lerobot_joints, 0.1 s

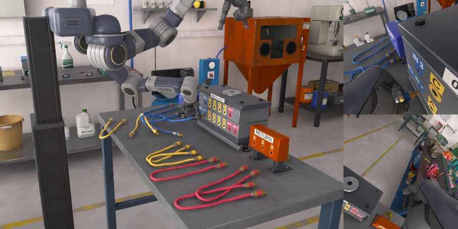R joints -28 103 41 69 -58 -109 -28, 578 -191 1372, 0 0 -100, 100 0 0, 72, tips 15 -12 123, 15 106 124, 6 43 74, -10 40 66, -21 39 60. L joints -2 47 -57 62 -4 -104 140, 585 96 928, 41 -2 -91, -3 -100 0, 5, tips 16 -33 125, 16 -61 126, 6 -45 63, -10 -43 56, -22 -42 51. Torso joints 679. Base. Camera -166 -1304 1445, 38 87 -31, 92 -40 0
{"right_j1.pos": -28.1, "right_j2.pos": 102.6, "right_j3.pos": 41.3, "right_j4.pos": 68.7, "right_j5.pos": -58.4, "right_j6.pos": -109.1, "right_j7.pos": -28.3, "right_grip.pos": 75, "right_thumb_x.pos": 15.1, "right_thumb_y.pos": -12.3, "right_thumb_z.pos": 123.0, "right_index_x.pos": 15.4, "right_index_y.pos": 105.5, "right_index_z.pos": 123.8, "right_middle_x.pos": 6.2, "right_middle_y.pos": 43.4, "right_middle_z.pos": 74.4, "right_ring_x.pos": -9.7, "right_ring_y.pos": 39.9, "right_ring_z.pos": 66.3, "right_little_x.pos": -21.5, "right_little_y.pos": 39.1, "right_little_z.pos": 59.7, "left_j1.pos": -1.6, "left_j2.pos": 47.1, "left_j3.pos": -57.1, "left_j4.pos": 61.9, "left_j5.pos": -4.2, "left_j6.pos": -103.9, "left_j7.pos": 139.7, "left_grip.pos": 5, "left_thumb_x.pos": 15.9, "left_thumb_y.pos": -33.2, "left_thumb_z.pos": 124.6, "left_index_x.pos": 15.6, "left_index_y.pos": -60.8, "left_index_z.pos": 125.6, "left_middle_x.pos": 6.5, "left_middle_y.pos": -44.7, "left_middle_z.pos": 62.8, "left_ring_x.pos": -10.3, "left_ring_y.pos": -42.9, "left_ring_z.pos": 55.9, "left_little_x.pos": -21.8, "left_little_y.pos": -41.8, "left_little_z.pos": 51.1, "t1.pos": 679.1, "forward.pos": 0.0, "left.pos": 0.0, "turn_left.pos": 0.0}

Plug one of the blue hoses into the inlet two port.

{"right_j1.pos": -28.1, "right_j2.pos": 102.6, "right_j3.pos": 41.2, "right_j4.pos": 68.8, "right_j5.pos": -58.4, "right_j6.pos": -109.1, "right_j7.pos": -28.3, "right_grip.pos": 75, "right_thumb_x.pos": 14.9, "right_thumb_y.pos": -12.0, "right_thumb_z.pos": 123.1, "right_index_x.pos": 15.6, "right_index_y.pos": 105.6, "right_index_z.pos": 124.2, "right_middle_x.pos": 6.2, "right_middle_y.pos": 43.4, "right_middle_z.pos": 74.3, "right_ring_x.pos": -9.8, "right_ring_y.pos": 40.0, "right_ring_z.pos": 66.1, "right_little_x.pos": -21.3, "right_little_y.pos": 39.1, "right_little_z.pos": 59.7, "left_j1.pos": -1.6, "left_j2.pos": 47.1, "left_j3.pos": -57.0, "left_j4.pos": 61.9, "left_j5.pos": -4.2, "left_j6.pos": -104.0, "left_j7.pos": 139.8, "left_grip.pos": 0, "left_thumb_x.pos": 18.0, "left_thumb_y.pos": -45.0, "left_thumb_z.pos": 121.3, "left_index_x.pos": 17.4, "left_index_y.pos": -49.0, "left_index_z.pos": 121.7, "left_middle_x.pos": 6.4, "left_middle_y.pos": -44.2, "left_middle_z.pos": 63.2, "left_ring_x.pos": -10.5, "left_ring_y.pos": -43.0, "left_ring_z.pos": 55.9, "left_little_x.pos": -21.1, "left_little_y.pos": -40.9, "left_little_z.pos": 51.8, "t1.pos": 679.1, "forward.pos": 0.0, "left.pos": 0.0, "turn_left.pos": 0.0}
